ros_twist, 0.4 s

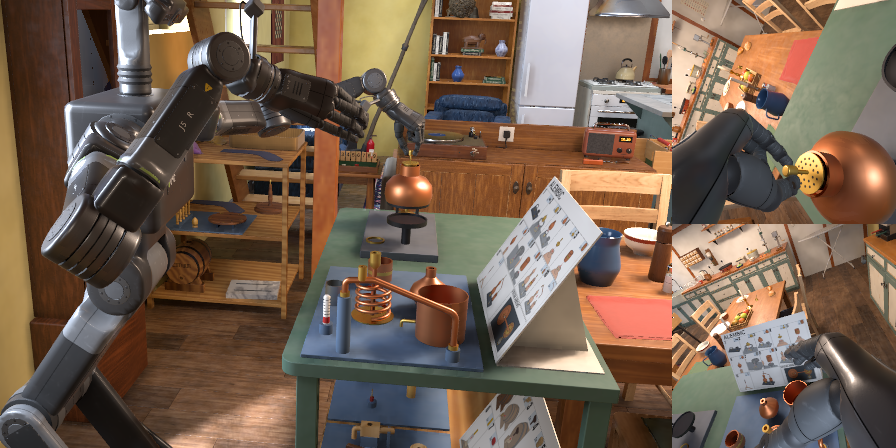R 389 -234 446, 22 83 -52, 96 -27 -1, 96, tips 15 -12 123, 21 106 124, 4 106 125, -13 107 122, -28 104 102. L 576 589 233, 15 27 -95, -91 42 -2, 2, tips 16 -34 124, 16 -58 125, 6 -44 66, -10 -42 59, -21 -41 53. Base. Camera 463 -1359 609, -5 95 -30, 100 6 3

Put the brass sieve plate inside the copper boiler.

right_twist: {linear: {x: 0.000, y: 0.000, z: 0.000}, angular: {x: 0.00, y: 0.00, z: 0.00}}
right_gripper: {position: 0.096}
right_thumb: {thumb_x: 0.000, thumb_y: 0.000, thumb_z: 0.000}
right_index: {index_x: 0.000, index_y: 0.000, index_z: 0.000}
right_middle: {middle_x: 0.000, middle_y: 0.000, middle_z: 0.000}
right_ring: {ring_x: 0.000, ring_y: 0.000, ring_z: 0.000}
right_little: {little_x: 0.000, little_y: 0.000, little_z: 0.000}
left_twist: {linear: {x: 0.000, y: 0.000, z: -0.026}, angular: {x: 0.00, y: 0.00, z: 0.00}}
left_gripper: {position: 0.000}
left_thumb: {thumb_x: 0.000, thumb_y: 0.000, thumb_z: 0.000}
left_index: {index_x: 0.000, index_y: 0.000, index_z: 0.000}
left_middle: {middle_x: 0.000, middle_y: 0.000, middle_z: 0.000}
left_ring: {ring_x: 0.000, ring_y: 0.000, ring_z: 0.000}
left_little: {little_x: 0.000, little_y: 0.000, little_z: 0.000}
cmd_vel: {linear: {x: 0.000, y: 0.000}, angular: {z: 0.000}}
